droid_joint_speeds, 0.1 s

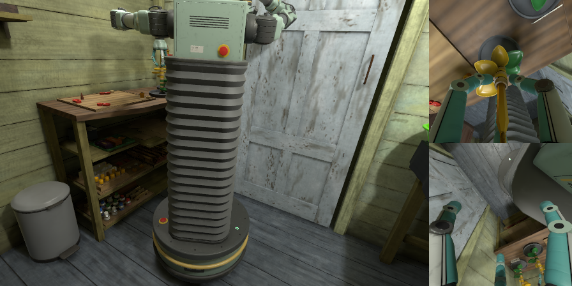R joints 103 27 -49 140 -98 139 162, 239 -138 1171, 0 0 -100, 0 100 0, 142, tips 0 -82 147, 71 41 147, -71 41 147. L joints 97 56 -93 89 -122 112 -33, 522 369 1007, 0 -2 -100, 87 -50 1, 35, tips 0 25 146, 21 -12 146, -23 -14 146. Torso joints 382. Base. Camera -997 -95 1117, 92 5 -39, 8 -100 6

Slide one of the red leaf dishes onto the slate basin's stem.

[0.00, 0.00, 0.00, 0.00, 0.00, 0.00, 0.00, 0.00, 0.000, 0.000, 0.000, 0.000, 0.000, 0.000, 0.000, 0.000, 0.000, 0.00, 0.00, 0.00, 0.00, 0.00, 0.00, 0.00, 0.68, 0.000, 0.000, 0.000, 0.000, 0.000, 0.000, 0.000, 0.000, 0.000, 0.000, 0.000, 0.000, 0.00]
